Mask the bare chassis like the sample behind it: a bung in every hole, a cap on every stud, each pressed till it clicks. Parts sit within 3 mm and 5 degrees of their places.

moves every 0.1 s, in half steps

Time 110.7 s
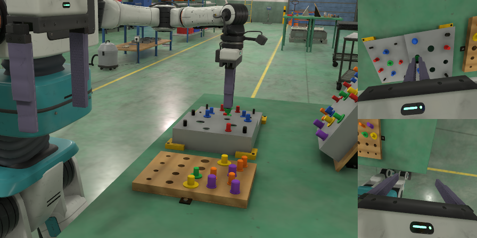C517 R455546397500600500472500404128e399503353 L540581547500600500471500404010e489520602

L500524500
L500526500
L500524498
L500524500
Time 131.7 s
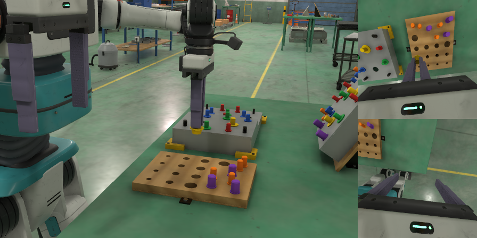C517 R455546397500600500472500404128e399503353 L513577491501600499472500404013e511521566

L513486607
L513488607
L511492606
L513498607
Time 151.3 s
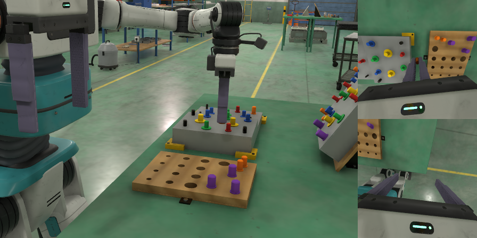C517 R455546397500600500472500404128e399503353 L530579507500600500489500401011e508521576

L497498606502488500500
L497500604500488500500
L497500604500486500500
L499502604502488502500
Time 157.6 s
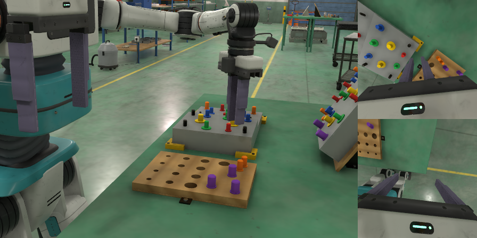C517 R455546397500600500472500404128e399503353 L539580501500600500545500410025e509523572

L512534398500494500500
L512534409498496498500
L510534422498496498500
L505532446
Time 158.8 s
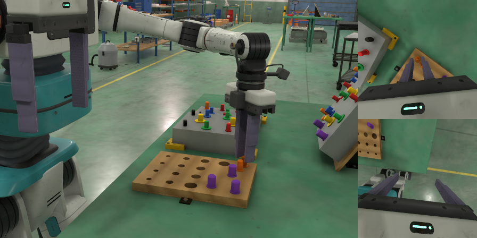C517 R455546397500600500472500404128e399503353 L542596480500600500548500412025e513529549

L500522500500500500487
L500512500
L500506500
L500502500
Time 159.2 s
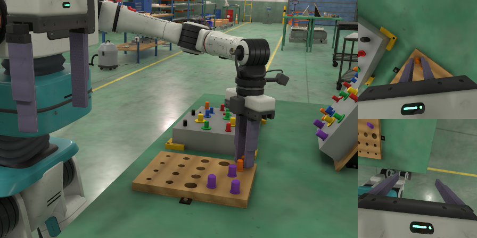C517 R455546397500600500472500404128e399503353 L542598479500600500548500412017e512530548

hold
hold
L500500500500500500497
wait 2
L500482502
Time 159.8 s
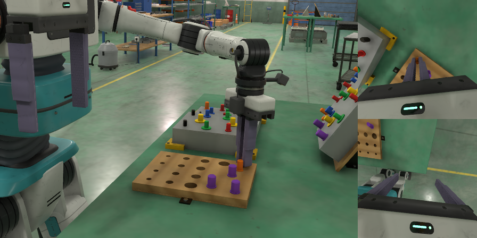C517 R455546397500600500472500404128e399503353 L542598479500600500548500412011e512530548

L501462506
L508450530500502500500
L513450558500504500500
L519454579500510500500
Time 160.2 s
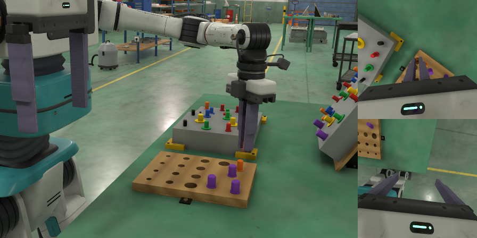C517 R455546397500600500472500404128e399503353 L544588486501600500546500411011e513526555

L520458592500518502500
L521464596500520502500
L521470598500520500500
L523476600502520500500
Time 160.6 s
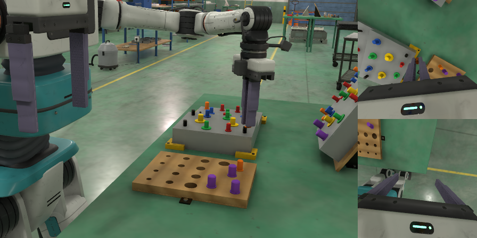C517 R455546397500600500472500404128e399503353 L548580507500600499533499406011e509522572

L523478600502518500500
L522482602502518500500
L522486602502520500500
L524492603500520500500
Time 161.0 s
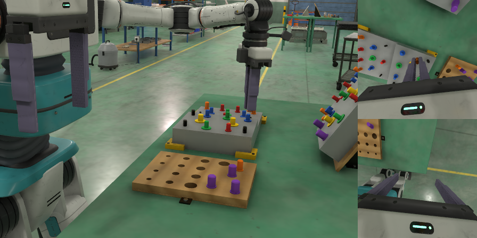C517 R455546397500600500472500404128e399503353 L553576530500600500519500402011e503519585

L524496603500518500500
L522506602502518500500
L523518598502520500500
L520534584500518500500
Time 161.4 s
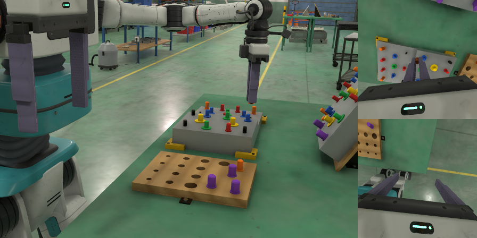C517 R455546397500600500472500404128e399503353 L558577552500600500504500400011e497519595

L513544566500514500500
L509542538
L505536515
L501520504
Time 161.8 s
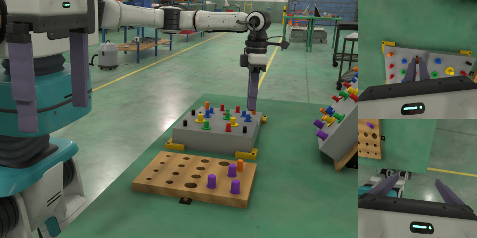C517 R455546397500600500472500404128e399503353 L560586562500600499498499400011e494521598

hold
L500500500
hold
L500502500
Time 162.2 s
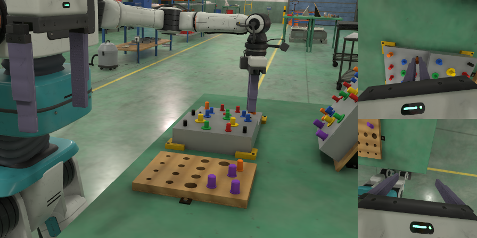C517 R455546397500600500472500404128e399503353 L560587562500600500498500400011e494521598

L500508500
L500516500
L500522498
L500524498
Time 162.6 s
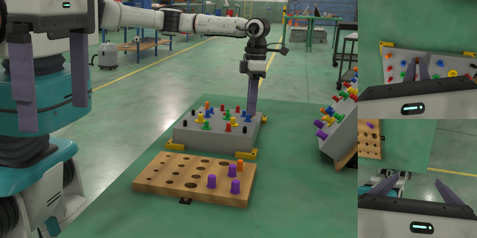C517 R455546397500600500472500404128e399503353 L560591562500600500498500400012e494522597

L500524500
L500528500
L502532500
L500532500500500500494
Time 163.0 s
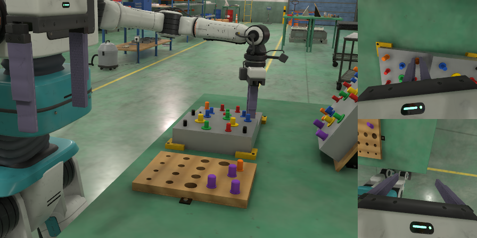C517 R455546397500600500472500404128e399503353 L560596562500600500498500400013e494524597

L500526500500500500497
hold
hold
L498522500502502502496
L500522500502502502508
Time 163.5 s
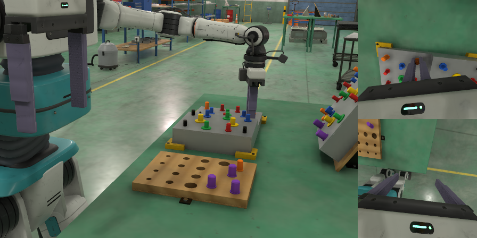C517 R455546397500600500472500404128e399503353 L560596562501600500498500400013e494524597

L500522500500500502500
hold
hold
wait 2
L500512500
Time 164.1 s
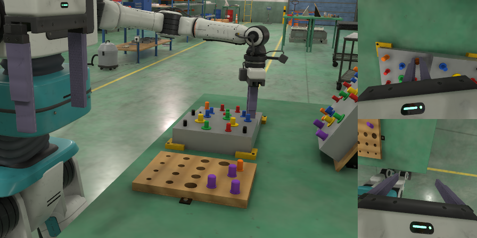C517 R455546397500600500472500404128e399503353 L560596562500600500498500400013e494524597

L500502500500500500512
L500500500
L500494500500500500500
L500478500
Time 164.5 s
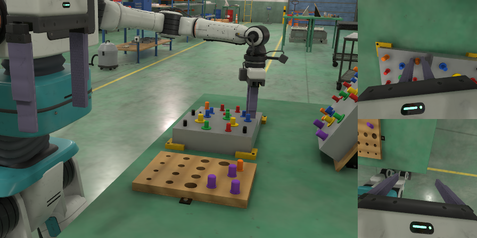C517 R455546397500600500472500404128e399503353 L560596562500600500498500400025e494524597

L500460498
L496440489
L493428474500502500500
L488430449500506500500
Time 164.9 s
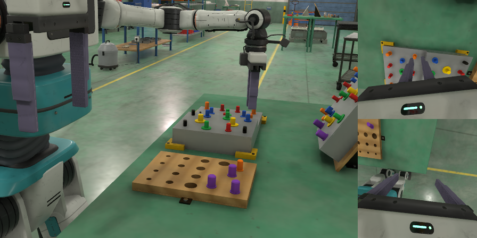C517 R455546397500600500472500404128e399503353 L559582558501600500497500400025e494521597

L482440425500508502500
L477458412500508502500
L474476405500508500500
L475490401500508500500e529496459
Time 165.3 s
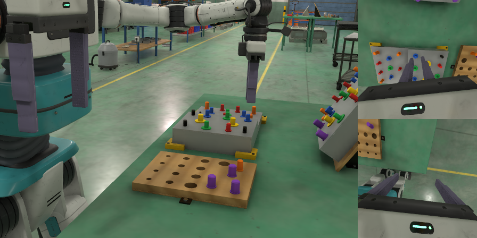C517 R455546397500600500472500404128e399503353 L554574538501600500490500400025e500519591

L475496399500510502500e530496453
L476504397500510502500
L475510399500508500500
L475516401500508500500
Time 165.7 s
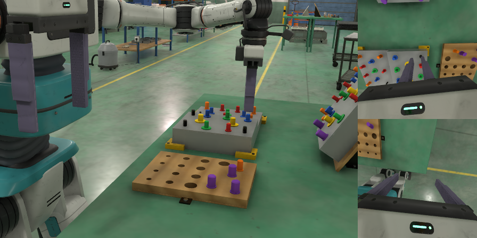C517 R455546397500600500472500404128e399503353 L549575516500600501483501401025e507519579

L475520401498508500500
L475524401498508500500
L475526403500510500500
L477530403500510500500
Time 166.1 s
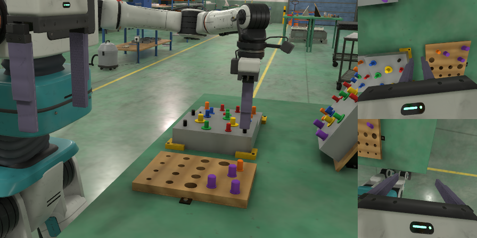C517 R455546397500600500472500404128e399503353 L544580494500600501477501403025e512521563

L476532405498508500500
L479534414498508500500
L482534429498506500500
L488532451
